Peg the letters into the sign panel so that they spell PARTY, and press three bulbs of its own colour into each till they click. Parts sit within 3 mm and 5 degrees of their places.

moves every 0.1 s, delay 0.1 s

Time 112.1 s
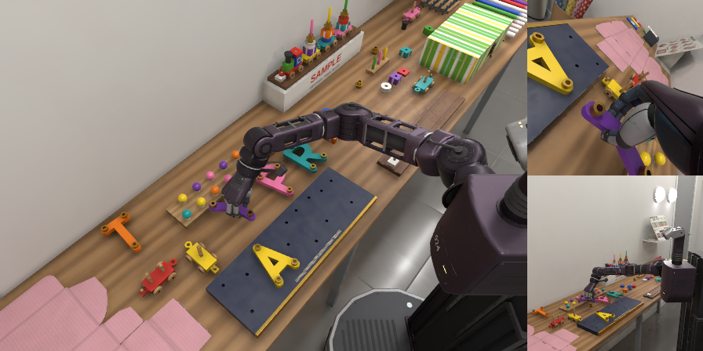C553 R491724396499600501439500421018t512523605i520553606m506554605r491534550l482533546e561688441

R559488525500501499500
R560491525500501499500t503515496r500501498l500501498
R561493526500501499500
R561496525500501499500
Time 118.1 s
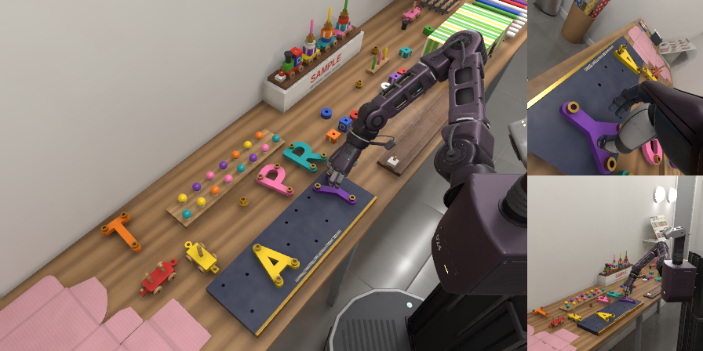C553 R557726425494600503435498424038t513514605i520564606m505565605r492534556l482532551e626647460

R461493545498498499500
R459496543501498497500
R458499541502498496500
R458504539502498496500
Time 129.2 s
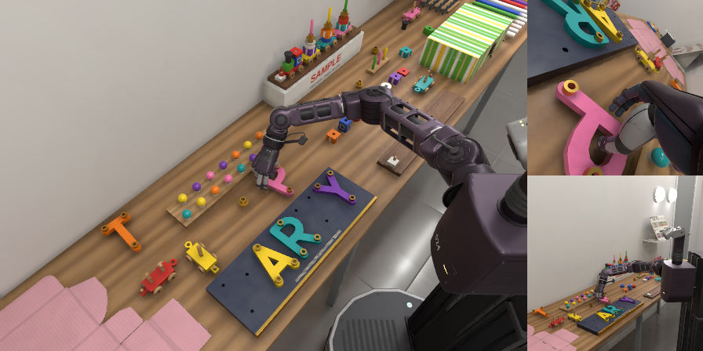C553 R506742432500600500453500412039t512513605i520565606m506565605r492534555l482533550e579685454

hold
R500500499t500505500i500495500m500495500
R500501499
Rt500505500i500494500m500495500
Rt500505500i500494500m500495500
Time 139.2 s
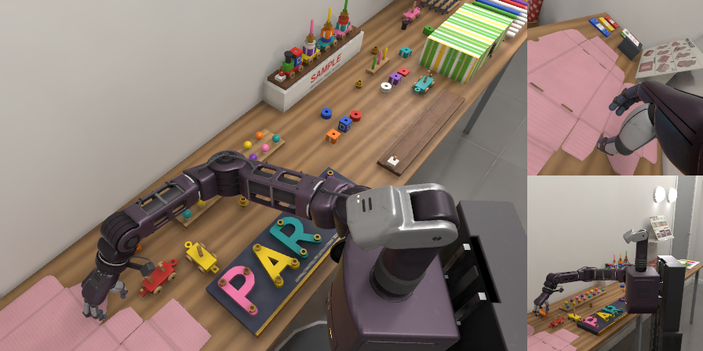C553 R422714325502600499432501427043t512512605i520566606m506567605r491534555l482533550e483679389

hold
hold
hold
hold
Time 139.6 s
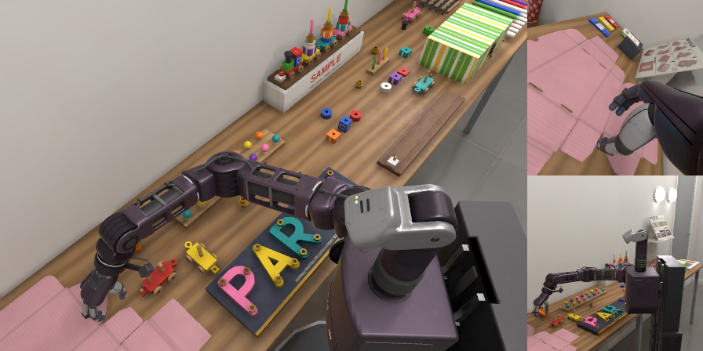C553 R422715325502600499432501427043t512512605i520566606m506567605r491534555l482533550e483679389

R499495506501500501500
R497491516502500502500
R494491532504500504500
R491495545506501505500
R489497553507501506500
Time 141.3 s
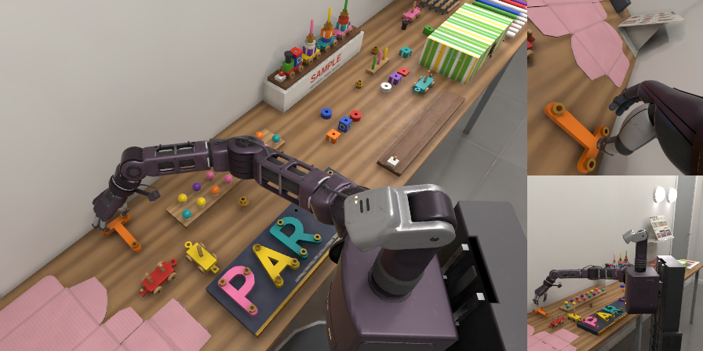C553 R406725385483597516431500428043t512512605i520566606m506567605r491534555l482533550e493681403

hold
hold
hold
R500508500
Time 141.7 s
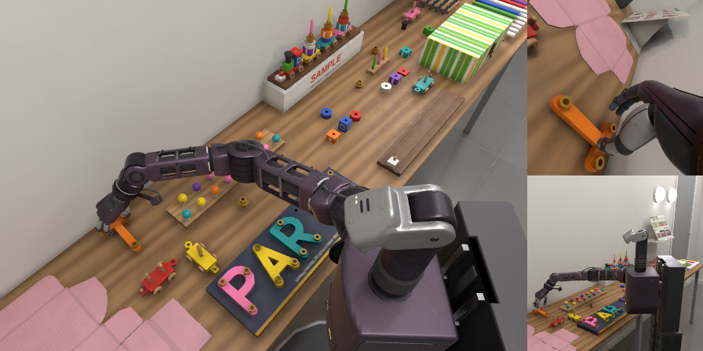C553 R406730385483597517431500428043t512512605i520566606m506567605r491534555l482533550e494683402

R500518501
R500526502
R501525501
R501522500500501500500
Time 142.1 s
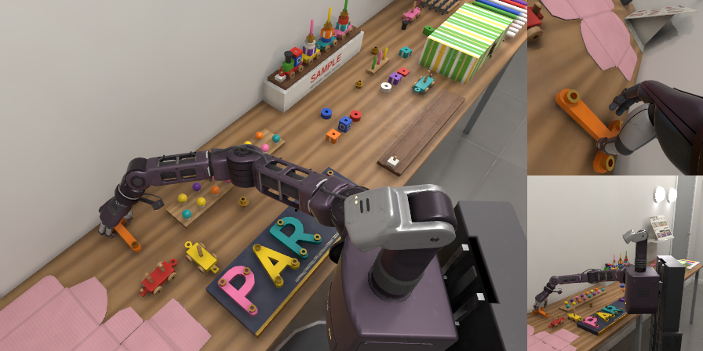C553 R405737386483597517431500428043t512512605i520566606m506567605r491534555l482533550e493686401

R501518499
R501511499
hold
R501500499
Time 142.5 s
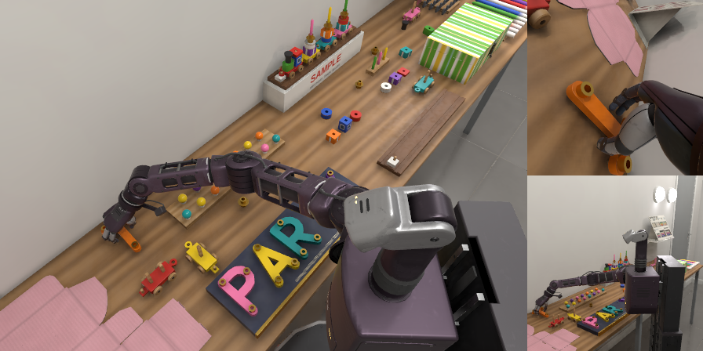C553 R405743386483597516430500428043t512512605i520566606m506567605r491534555l482533550e493689399

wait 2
R501500499t500505500i500495500m500495500
hold
R501500499t500505500i500494500m500495500
Rt500504500i500494500m500495500
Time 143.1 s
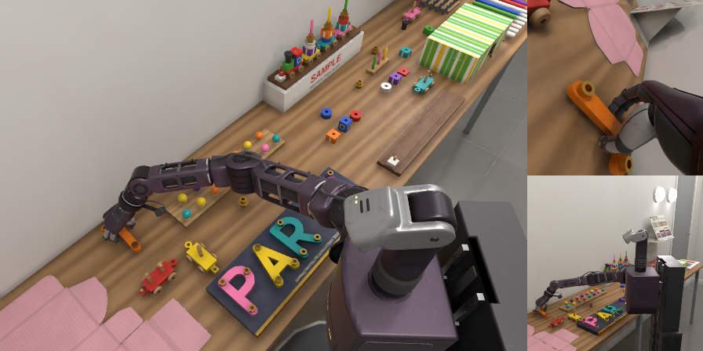C553 R405743386483597517430500428036t512515605i520563606m506563605r491534555l482533550e493690399

Rt500504500i500494500m500495500
Rt500504500i500494500m500495500
Rt500505500i500494500m500495500
Rt500505500i500494500m500495500
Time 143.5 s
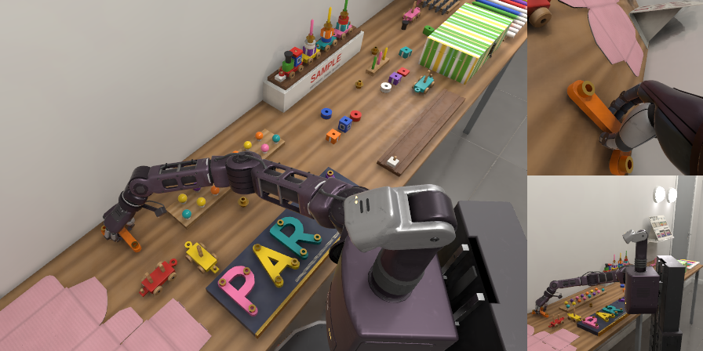C553 R405743386483597517430500428025t512520605i520556606m506557605r491534555l482533550e493690398

Rt500505500i499497500m500495500
Rt500500499i499499499m500495500
Rt501505498i499495498m500499499
R501494500t501511497i499493498m499497498r500500498l501500499
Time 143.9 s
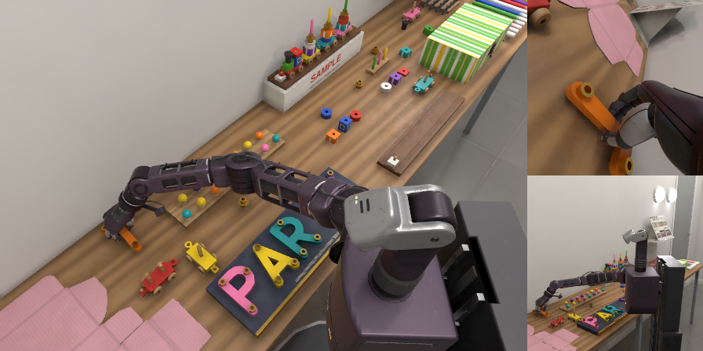C553 R405743386483597517430500428020t512521605i520553606m506553606r491534555l482533550e493690398

R501483499t502517496i499492498m499496498l501500498
R501469499t501516496i499492498m499495498r500500497
R501459499i499491497l501500498e501479510
R504453499t501514496m500494497r500500498l500500498e504476513
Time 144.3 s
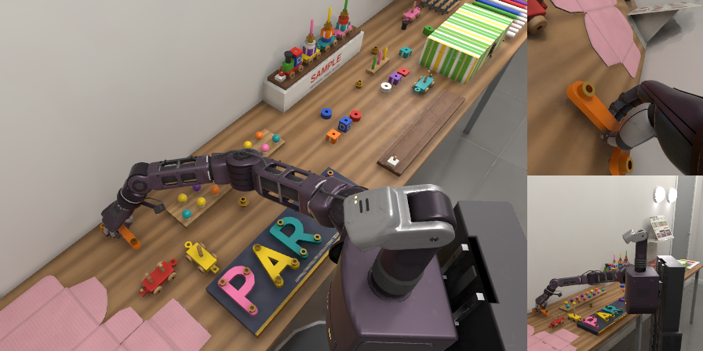C553 R405738386483597517430500428018t512523604i520552606m505553605r492534553l482533548e493688400

R508452500r500500498l500500498
R516457500
R527464500r500500498l500500498
R537475501
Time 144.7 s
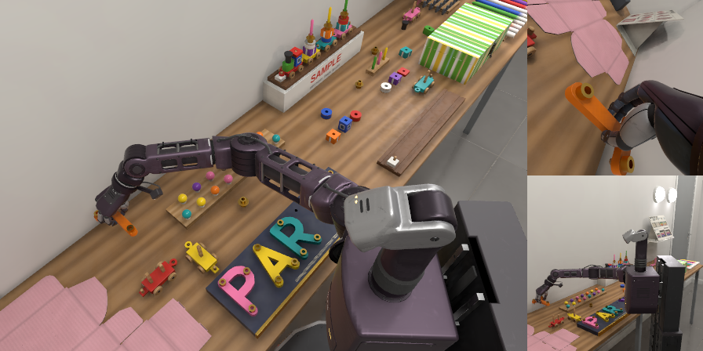C553 R407723386483597517430500428017t512523604i521552606m505553605r492534551l482533546e496679406

R544485501r500500498l500501498
R547494502
R547498502
R543500502r500501499l500501499
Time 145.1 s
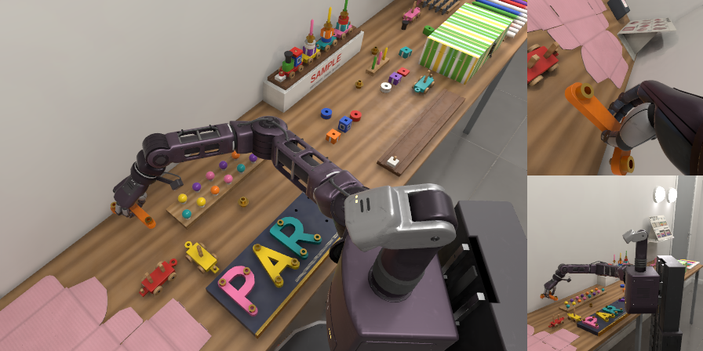C553 R423714388482597517430500429017t512523604i521552606m505553605r492534549l482534544e508677417

R536500501
R524500500
R512500499
Rt503514497r500501499
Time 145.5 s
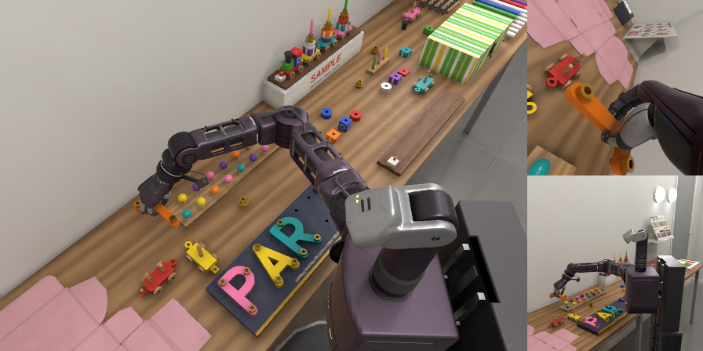C553 R436714389483597517430500429017t512523604i521552606m505553605r492535548l482535543e520675423

hold
hold
R501499499
hold
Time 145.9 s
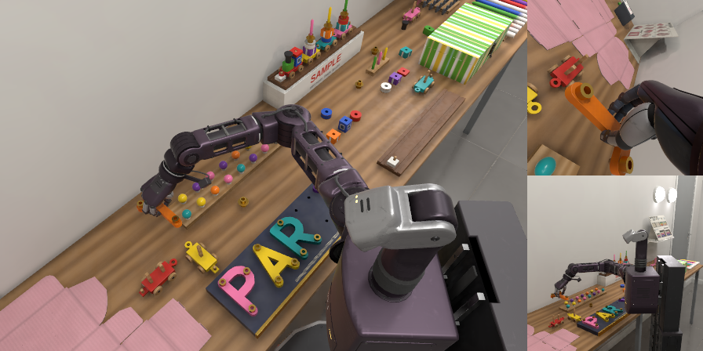C553 R437715389483597517430500428018t512522605i521552606m505553605r492536547l482535543e521675424

B494497500
B484493500
B472487500
Rt502515495m500495498 B461482500
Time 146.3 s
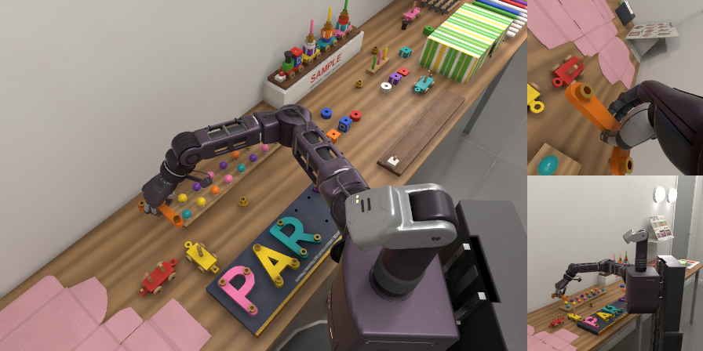C553 R439715389484597517430500428018t512522605i521552606m505553605r492536547l482535543e524675425

B452478501
B445475501
B441473501
B439472500
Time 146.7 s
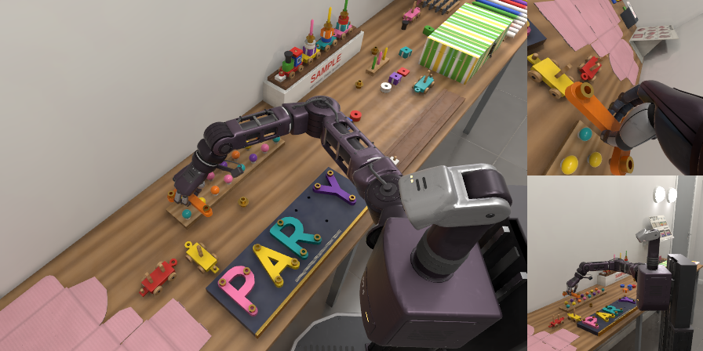C553 R459715398483597516430500428017t512522604i521552606m506553605r492536547l482535543e542675433

B439472500
B442473500
B449476501
B456480501
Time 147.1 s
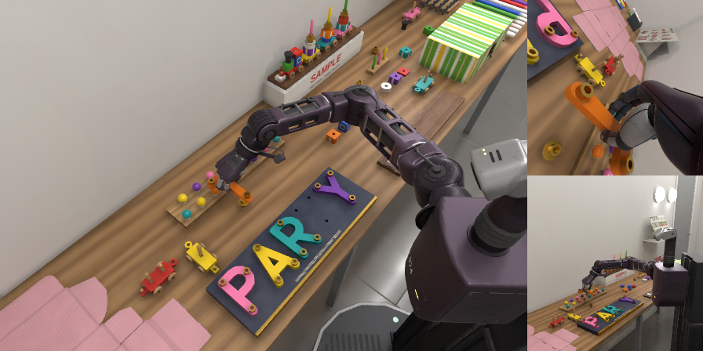C553 R484714409483597516430500428017t512522604i521552606m506553605r492536547l482535543e567675444

B465484500
B476489500
B488494500
hold
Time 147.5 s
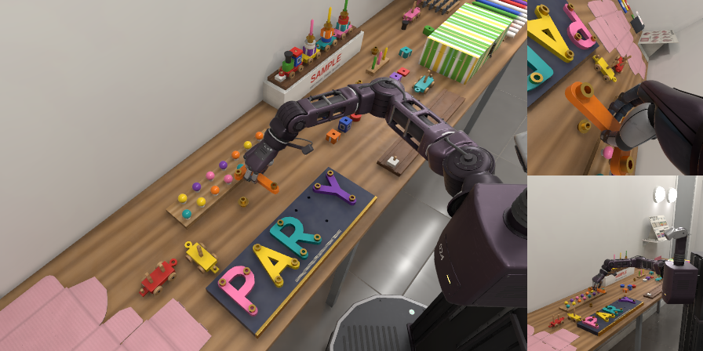C553 R500714415483597516430500428017t512522604i521552606m506553605r492536547l482535543e582675451

hold
hold
hold
hold
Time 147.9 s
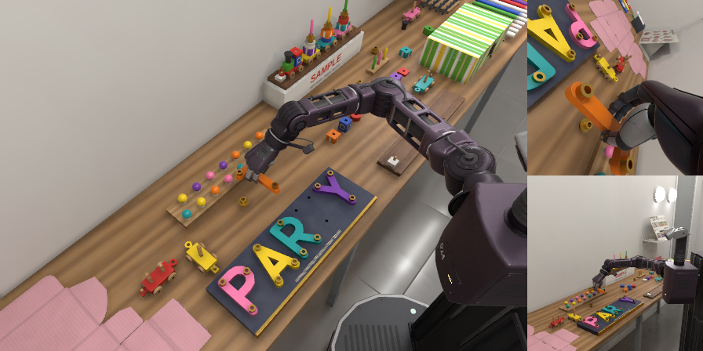C553 R499715415483597517430500428017t512522604i521552606m506553605r492536547l482535543e583675451

hold
hold
R513500495501500499500
R529501490
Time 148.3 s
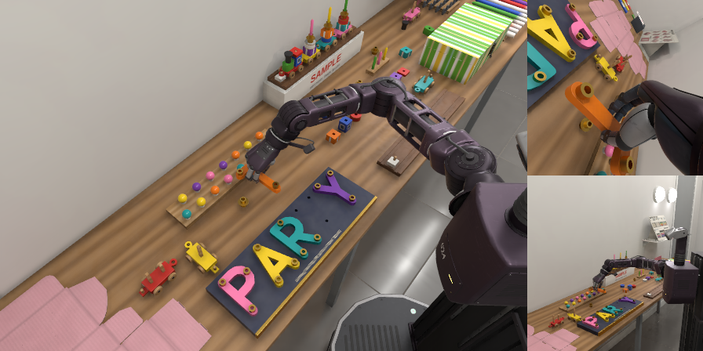C553 R500715416483597516430500428017t512522604i521552606m506553605r492536547l482535543e583675451

R547501487500499501500
R558501486499499503500
R563506485498498503500
R562514483498499502500
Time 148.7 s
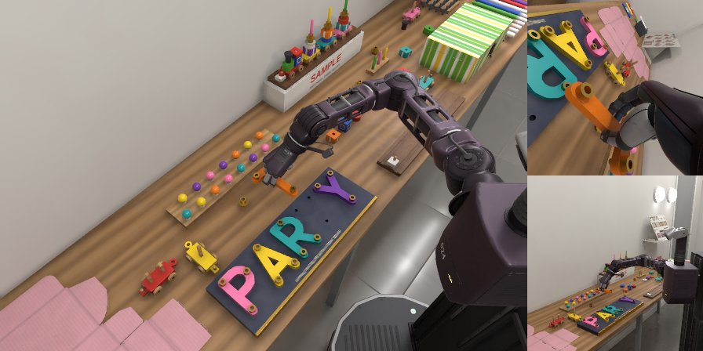C553 R514715412482597517431499428017t512522604i521552606m506553605r492536547l482535543e595672455

R555526481
R547534482
R531536486500499499500
R517531492
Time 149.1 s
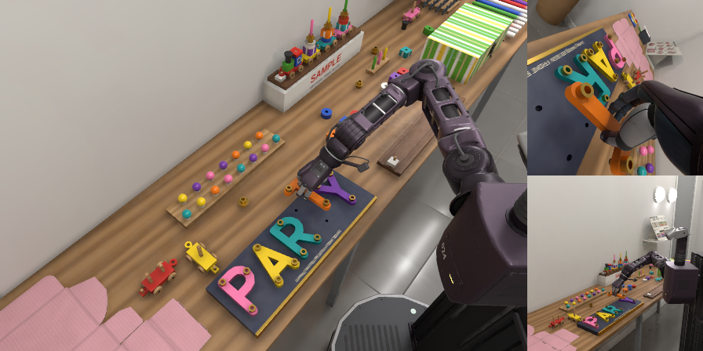C553 R535723406479597515431497427017t512522604i521552606m506553605r492536547l482535543e609666458

R506520496
hold
hold
hold
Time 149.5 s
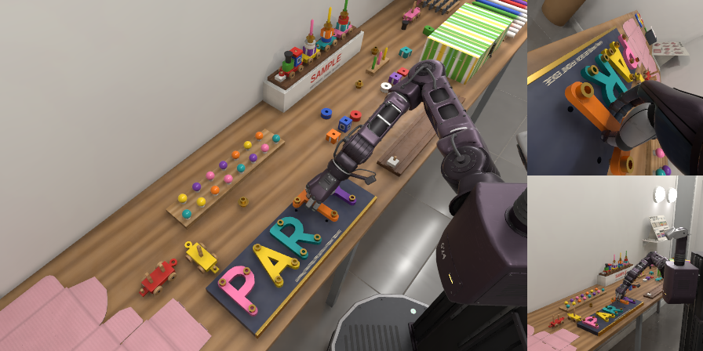C553 R540732405480597515432497427017t512522604i521552606m506553605r492536547l482535543e609667458

hold
hold
R499500499
R498500499
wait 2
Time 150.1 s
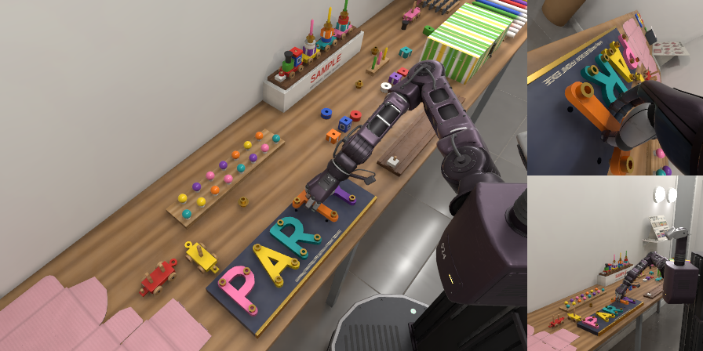C553 R539732405480597515432497427017t512522604i521552606m506553605r492536547l482535543e609667458

hold
R500506499
R500512499
R500515499
R500512499
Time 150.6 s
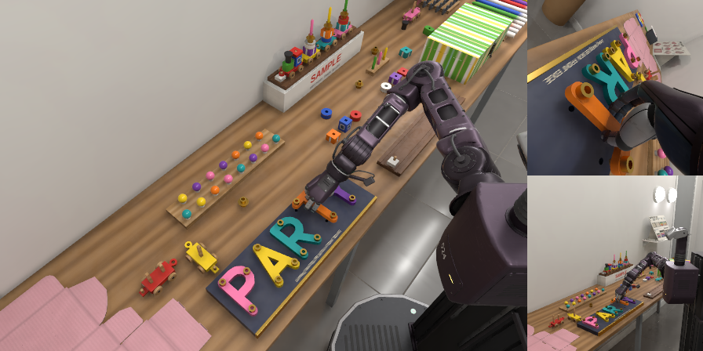C553 R539734405480597515432497427017t512522604i521552606m506553605r492536547l482535543e608668458

R501510499501501500500
R500508499t501514496
R500505499
hold
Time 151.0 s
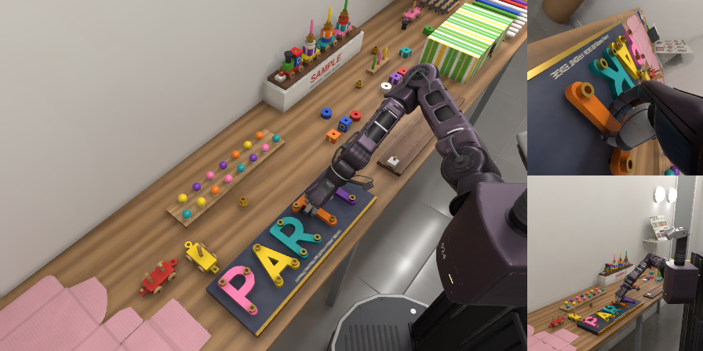C553 R539738405480597516431498427018t512522604i521552606m506553605r492536547l482535543e607670457

hold
hold
R500501499t501507499i499496499m500497499
Rt501500500i500499500m500499500
Rt500498500i500502500m500502500
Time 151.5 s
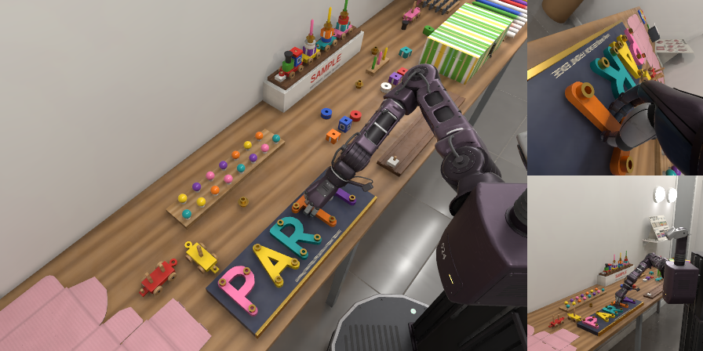C553 R539739405480597516431498427019t512522604i521552606m506553605r492536547l482535543e607670457

Rt500497500i500504500m500504500
Rt500493500i501512500m500510500r500500501l500500501
Ri500511500r500497503l501498502
Rt500497500i499506499r500499505l500498504
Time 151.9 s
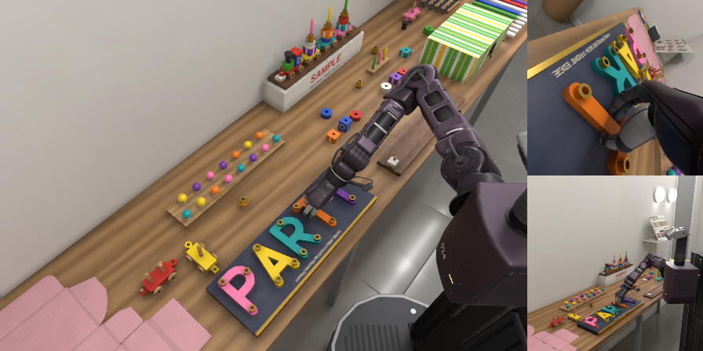C553 R539739405480597516431498427031t512516605i521560606m506560605r492535548l482535543e607670457

Rr500499503l500499503
Rt500501500i499500500r500500502
Rr500500502l500501503
hold
Rr500500502l500500501
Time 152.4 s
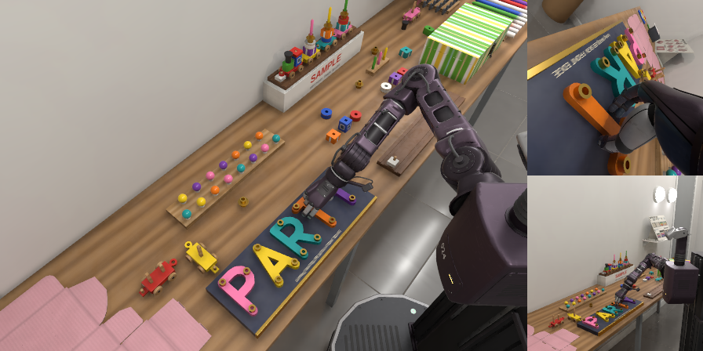C553 R539739405480597516431498427036t512515605i520564605m506563605r492534552l482533547e607670457

Rr500500502l500500501
Rr500500502l501499501
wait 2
R500488499t500491500i500508500m500509500
R499475501
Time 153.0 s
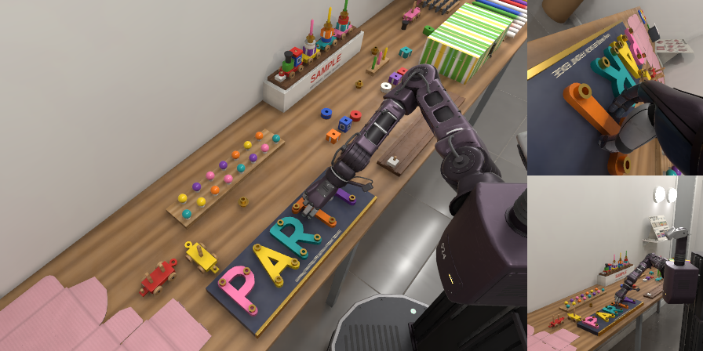C553 R539739405480597516431498427037t512515605i520564606m506564605r492534555l482533550e607670457

R493463508499504500500t500493500
R485460517497508500500
R476463529496513500500i500501500
R469470538495517499500
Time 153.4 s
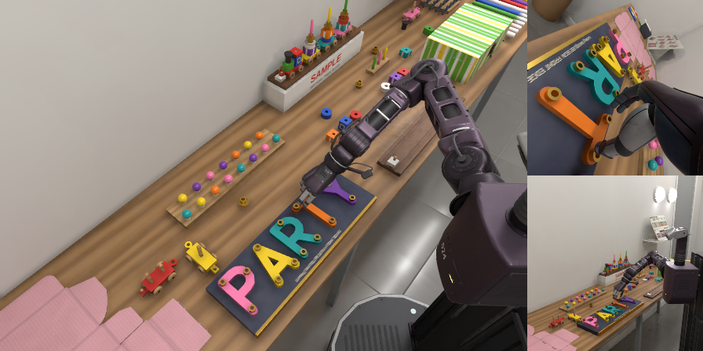C553 R536726409481597515427496432053t512507605i520571605m506572605r492534555l482533550e610666458

R466476544494520499500
R465481546494520499500
R467487547495521499500
R468493549495521498500
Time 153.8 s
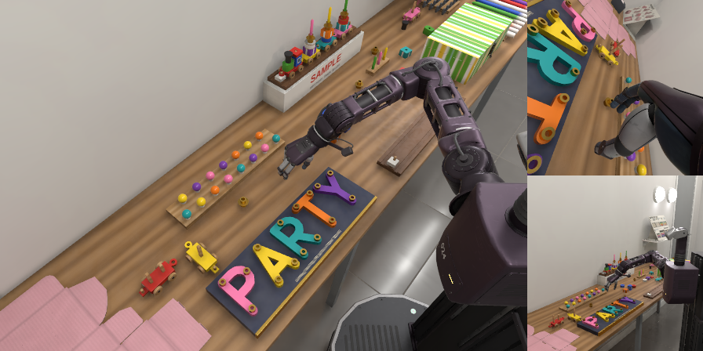C553 R523717425486598512412493452053t512506605i520572606m506572605r492534555l482533550e610665458

R470502550495521497500
R472509551496520496500
R470510549497520496500
R467507547497521497500e469512495
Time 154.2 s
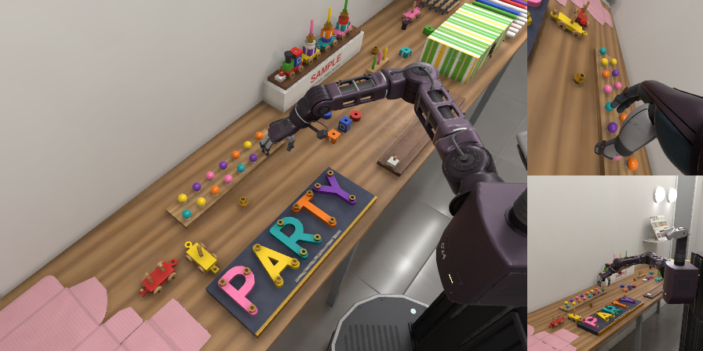C553 R513718442492599508403495475053t512506605i520572606m506572605r492534555l482533550e604668457

R462502543496521498500
R459498539497520498500
R459504533497519498500
R462512528497518498500
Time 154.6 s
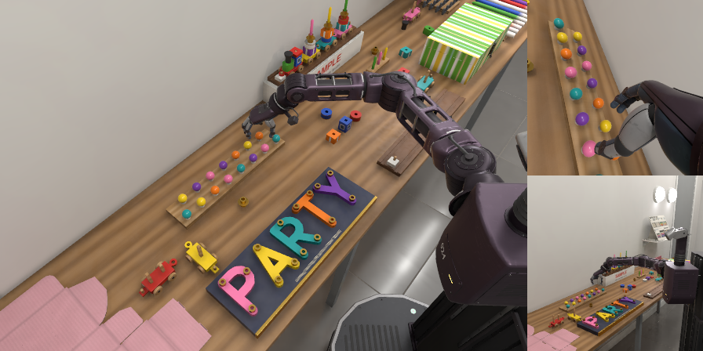C553 R498719460499600502400499504053t512506605i520572606m506572605r492534555l482533550e590673454

R474521518498512499500
R487523509500506500500
R497517503
hold
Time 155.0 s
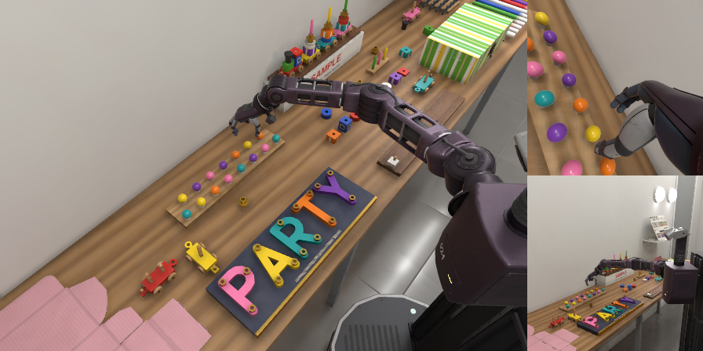C553 R489726466500600499402501518053t512506605i520572606m506572605r492534555l482533550e577677448

hold
hold
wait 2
R502499499
hold
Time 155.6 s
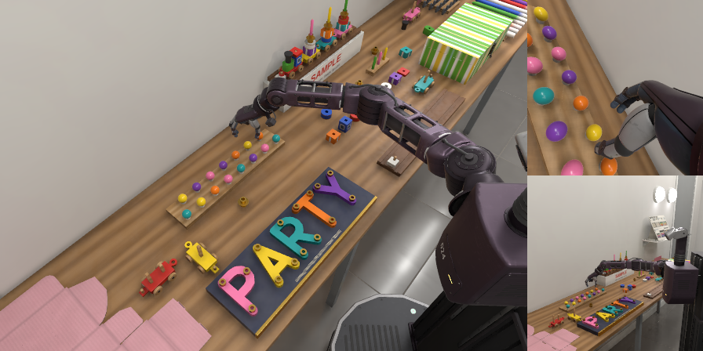C553 R489727467500600500402500518053t512506605i520572606m506572605r492534555l482533550e576678447

R502499498
hold
hold
hold
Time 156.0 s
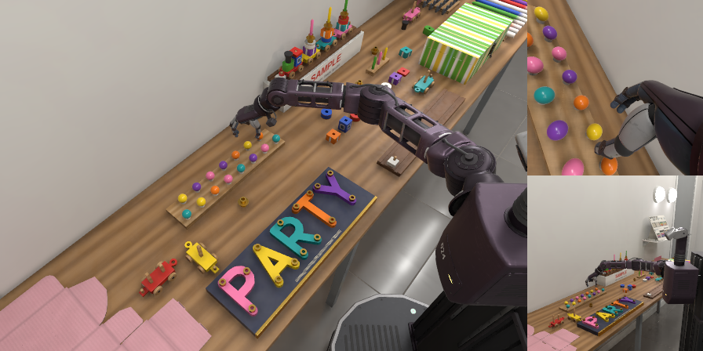C553 R489727467500600500402500518053t512506605i520572606m506572605r492534555l482533550e577678448

R501507500t500504500i500496500m499495500
R500515500
R500521500t500504500i500495500m500495500
R500521500t500504500i500495500m500495500
R501519499t500504500i500495500m500495500
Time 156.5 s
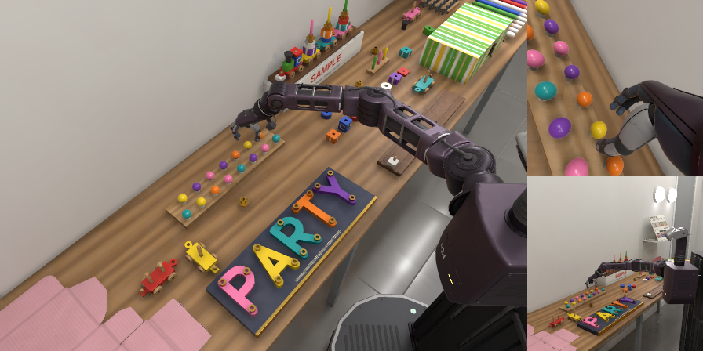C553 R489732467500600500402500518045t512510605i520568606m505568605r492534555l482533550e576680447

R501515499t500504500i500495500m500495500
R501509499t500504500i500494500m500495500
Rt500504500i500494500m500495500
Rt500505500i500494500m500495500
